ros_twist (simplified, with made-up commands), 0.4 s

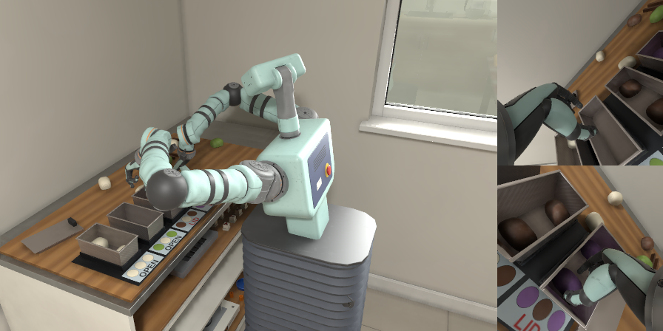R 437 38 70, -43 0 -90, 90 1 -43, 25, tips 13 14 104, 12 65 105, 5 37 56. L 461 271 185, 0 0 -100, -100 0 0, 26, tips 13 -13 105, 12 -65 105, 6 -37 62. Base. Camera -314 1148 849, 37 -80 -47, -91 -41 -1

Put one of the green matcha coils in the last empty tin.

right_twist: {linear: {x: 0.042, y: -0.013, z: 0.118}, angular: {x: -0.01, y: -0.02, z: -0.05}}
right_gripper: {position: 0.025}
right_thumb: {thumb_x: 0.000, thumb_y: 0.000, thumb_z: 0.000}
right_index: {index_x: 0.000, index_y: 0.000, index_z: 0.000}
right_middle: {middle_x: 0.000, middle_y: 0.000, middle_z: 0.007}
left_twist: {linear: {x: 0.000, y: 0.000, z: 0.000}, angular: {x: 0.00, y: 0.00, z: 0.00}}
left_gripper: {position: 0.025}
left_thumb: {thumb_x: 0.000, thumb_y: 0.000, thumb_z: 0.000}
left_index: {index_x: 0.000, index_y: 0.000, index_z: 0.000}
left_middle: {middle_x: 0.000, middle_y: 0.000, middle_z: 0.000}
cmd_vel: {linear: {x: 0.000, y: 0.000}, angular: {z: 0.000}}
